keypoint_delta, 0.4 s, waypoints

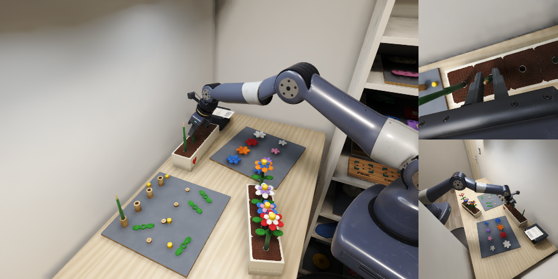R -77 606 931, -40 89 20, 43 -1 90, 18. Base. Camera 733, 0 57 82, 100 1 0

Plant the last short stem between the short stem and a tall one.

R509495496497500493502500505 B500500500
